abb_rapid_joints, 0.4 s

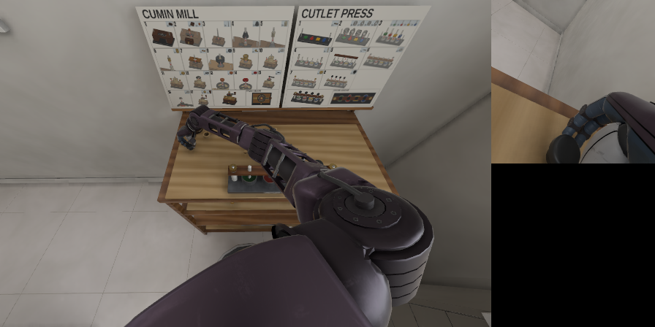R joints 55 16 -55 54 59 -52 -15, 634 -50 46, 0 0 -100, 76 65 0, 25, tips 13 20 104, 20 58 105, 4 57 105, -8 34 52, -17 33 47. Torso joints 762. Base. Head -30 57. Camera 113 -36 610, 47 -27 -84, -50 -87 0
MoveAbsJ [55.5,16.3,-55.3,54.3,59.5,-51.6,-15.3], vmax, fine, tool0;
g_MoveTo 24.7;
Set_thumb [12.8,20.0,104.0];
Set_index [20.3,57.8,105.0];
Set_middle [4.4,56.9,104.8];
Set_ring [-7.9,33.6,52.2];
Set_little [-17.2,32.5,47.3];
Set_torso [762.1];
Set_base [0.0,0.0,0.0];
Set_head [-29.8,57.3];

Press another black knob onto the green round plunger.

MoveAbsJ [53.4,30.3,-55.4,80.0,62.8,-60.2,-9.7], vmax, fine, tool0;
g_MoveTo 9.7;
Set_thumb [15.7,48.3,93.0];
Set_index [18.0,42.6,100.2];
Set_middle [4.4,42.1,98.9];
Set_ring [-7.9,33.6,50.2];
Set_little [-17.2,32.5,45.3];
Set_torso [763.1];
